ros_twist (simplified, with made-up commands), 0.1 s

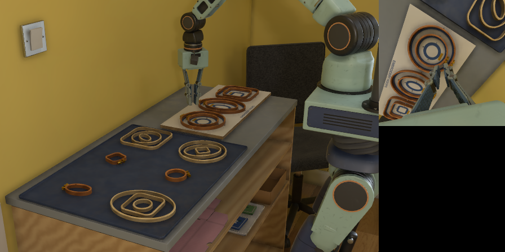R 579 -176 88, 1 -1 -100, 71 70 0, 13. Base. Camera -181 1393 693, 41 -83 -38, -90 -44 0

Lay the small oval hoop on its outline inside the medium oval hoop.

twist: {linear: {x: 0.000, y: 0.000, z: 0.000}, angular: {x: 0.00, y: 0.00, z: 0.00}}
gripper: {position: 0.013}
cmd_vel: {linear: {x: -0.002, y: 0.155}, angular: {z: 0.00}}
